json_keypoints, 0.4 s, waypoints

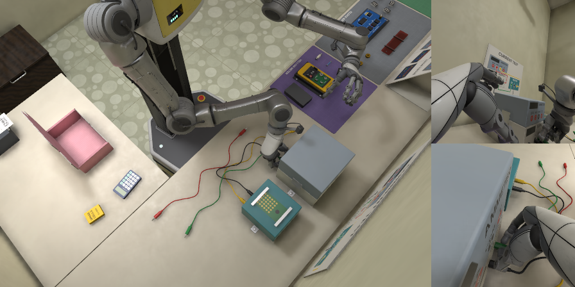R 612 -108 31, 43 19 -88, -21 -93 -30, 2, tips 18 37 122, 19 62 123, 7 49 67, -11 47 60. L 652 157 166, -10 -95 -30, -68 29 -67, 104, tips 9 10 133, 25 -112 135, 6 -113 135, -11 -113 131. Camera 757 -590 1234, -30 30 -91, 81 59 -7
{"right": {"points": [560.2, -130.4, 137.3, 614.1, -97.6, 34.6, 609.5, -118.3, 28.0], "thumb": [17.5, 37.3, 122.0], "index": [19.0, 62.5, 122.8], "middle": [7.1, 49.0, 67.4], "ring": [-11.0, 46.9, 59.7]}, "left": {"points": [663.7, 270.8, 202.8, 609.5, 174.8, 124.9, 694.0, 139.3, 208.0], "thumb": [8.8, 9.9, 133.1], "index": [24.9, -112.4, 134.9], "middle": [6.5, -112.6, 135.3], "ring": [-11.4, -113.2, 131.3]}}

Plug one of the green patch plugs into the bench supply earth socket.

{"right": {"points": [560.1, -130.0, 136.6, 615.2, -92.1, 35.6, 608.3, -123.0, 25.7], "thumb": [16.4, 30.4, 122.0], "index": [18.0, 70.8, 123.0], "middle": [7.1, 46.8, 75.5], "ring": [-11.0, 43.7, 67.1]}, "left": {"points": [663.6, 270.8, 203.1, 609.5, 175.0, 125.0, 693.9, 139.4, 208.0], "middle": [6.5, -112.5, 135.3]}}
